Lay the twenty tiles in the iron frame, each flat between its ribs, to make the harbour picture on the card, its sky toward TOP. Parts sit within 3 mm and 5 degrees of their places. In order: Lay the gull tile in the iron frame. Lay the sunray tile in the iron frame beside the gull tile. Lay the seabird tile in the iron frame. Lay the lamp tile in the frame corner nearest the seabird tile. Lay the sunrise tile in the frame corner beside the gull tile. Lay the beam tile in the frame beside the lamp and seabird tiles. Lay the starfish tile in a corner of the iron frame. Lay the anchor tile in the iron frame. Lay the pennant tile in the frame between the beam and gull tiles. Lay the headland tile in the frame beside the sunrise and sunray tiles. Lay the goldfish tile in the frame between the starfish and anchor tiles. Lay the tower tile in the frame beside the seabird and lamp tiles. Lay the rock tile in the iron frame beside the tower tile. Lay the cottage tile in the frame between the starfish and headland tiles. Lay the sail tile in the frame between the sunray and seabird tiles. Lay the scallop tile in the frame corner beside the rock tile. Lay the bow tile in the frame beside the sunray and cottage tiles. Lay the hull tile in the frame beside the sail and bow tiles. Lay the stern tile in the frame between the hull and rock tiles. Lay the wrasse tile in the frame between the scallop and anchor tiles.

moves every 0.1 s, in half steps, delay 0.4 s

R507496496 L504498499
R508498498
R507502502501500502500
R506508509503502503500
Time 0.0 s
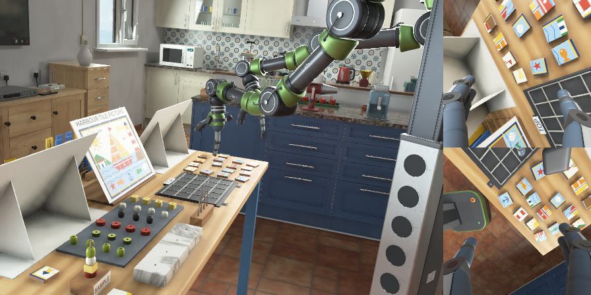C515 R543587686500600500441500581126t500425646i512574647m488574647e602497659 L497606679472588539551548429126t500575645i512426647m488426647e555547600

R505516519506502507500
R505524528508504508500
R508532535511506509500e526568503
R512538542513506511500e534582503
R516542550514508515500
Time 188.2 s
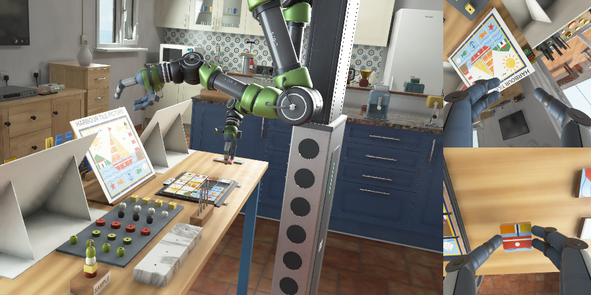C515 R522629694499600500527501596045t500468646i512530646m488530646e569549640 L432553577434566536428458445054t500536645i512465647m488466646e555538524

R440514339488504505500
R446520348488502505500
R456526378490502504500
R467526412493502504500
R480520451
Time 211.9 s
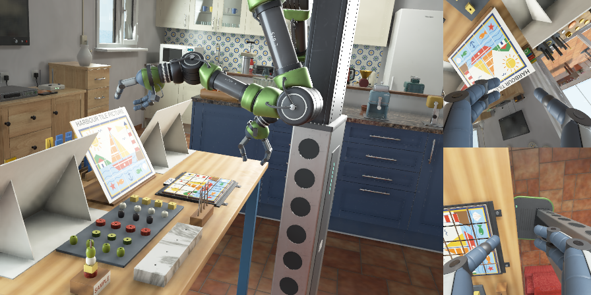C515 R544611640500600500595500470054t500464645i512535646m488534646e591522707 L433553578434566536428458445054t500536645i512465647m488466646e555538524

hold
hold
hold
hold
hold
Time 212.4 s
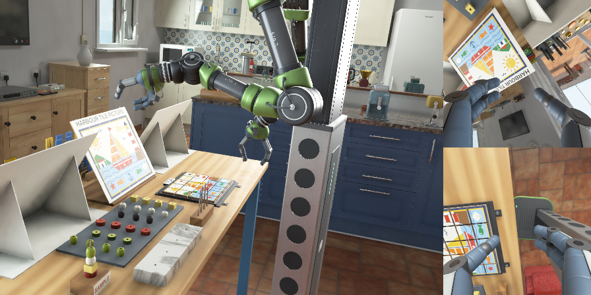C515 R544611640500600500595500470054t500464645i512535646m488534646e591522707 L433553578434566536428458445054t500536645i512465647m488466646e555538524

done
